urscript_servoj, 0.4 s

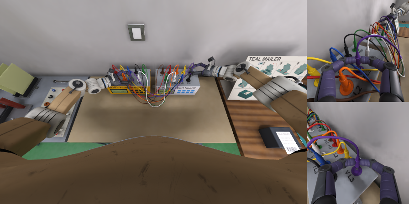R joints 54 29 -59 29 -36 36 120, 604 -260 152, 59 70 -41, 76 -65 0, 6, tips 0 -12 129, 0 11 130. L joints 29 24 -27 57 -44 18 104, 537 143 154, 55 -80 -24, -82 -57 0, 6, tips 0 11 129, 0 -11 130. Torso joints 671. Base. Head 0 63. Camera 78 -1 670, 45 0 -89, 0 -100 0
servoj([0.9452, 0.5057, -1.0333, 0.4987, -0.6312, 0.6319, 2.0969]) # right
rq_move(242) # right
set_thumb([0.000, -0.012, 0.129]) # right
set_index([0.000, 0.011, 0.130]) # right
servoj([0.5139, 0.4157, -0.4644, 0.9986, -0.7701, 0.3057, 1.8238]) # left
rq_move(243) # left
set_thumb([0.000, 0.011, 0.129]) # left
set_index([0.000, -0.011, 0.130]) # left
set_torso([0.671])
set_base([0.000, 0.000, 0.0000])
set_head([-0.0004, 1.0988])

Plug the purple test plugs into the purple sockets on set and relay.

servoj([0.9805, 0.4216, -1.2036, 0.3123, -0.5099, 0.7855, 2.1831]) # right
rq_move(255) # right
set_thumb([0.000, 0.006, 0.116]) # right
set_index([0.000, -0.017, 0.107]) # right
servoj([0.5409, 0.3963, -0.5024, 0.8892, -0.7626, 0.3676, 1.7801]) # left
rq_move(255) # left
set_thumb([0.000, -0.008, 0.115]) # left
set_index([0.000, 0.019, 0.107]) # left
set_base([0.000, 0.000, 0.0002])
set_head([-0.0028, 1.0968])
